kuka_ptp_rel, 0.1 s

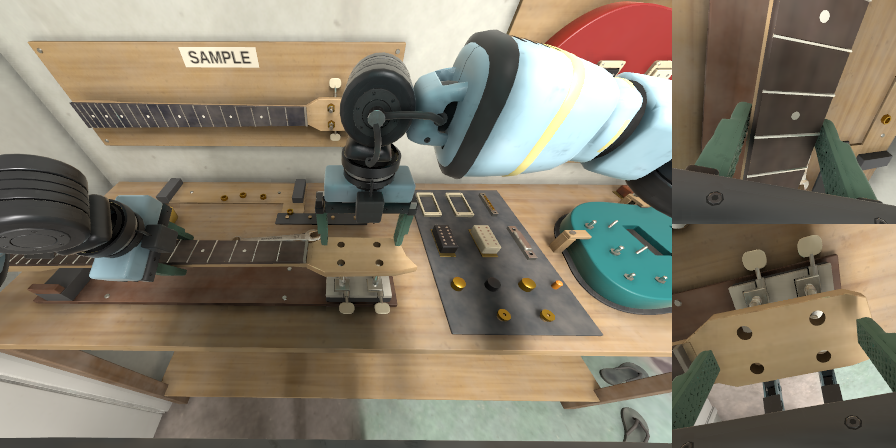R joints 130 20 -89 102 -78 93 83, 452 -39 1004, 0 0 -100, -1 -100 0, 110. L joints 114 68 -80 136 72 -85 -23, 447 275 961, 41 -2 -91, 91 0 41, 51. Torso joints 393. Base. Camera 200 1 1297, 69 0 -72, 1 -100 0

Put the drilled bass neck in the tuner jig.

R: GRIP(109.1)
L: PTP_REL {A1 -0.33, A2 -0.80, A3 -0.40, A4 -0.40, A5 -0.89, A6 -0.42, A7 0.47}
L: GRIP(41.1)
